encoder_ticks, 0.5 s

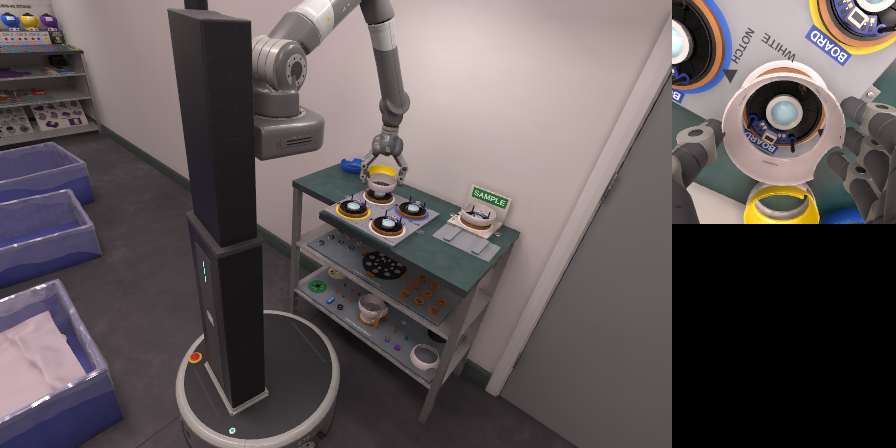R joints -17 52 -11 109 18 25 -151, 553 64 93, 0 -1 -100, -67 74 0, 110, tips 0 -68 176, 30 60 178, 0 65 178, -30 57 178. Torso joints 928. Base. Camera -406 -824 674, 55 65 -53, 79 -60 9
1851,2640,1918,3285,2249,2335,329,110,0,-68,176,30,60,178,0,65,178,-30,57,178,928,0,0,2048

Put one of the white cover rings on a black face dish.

1871,2680,1940,3271,2264,2294,337,97,0,-62,176,30,57,178,0,55,178,-30,55,178,928,0,0,2048
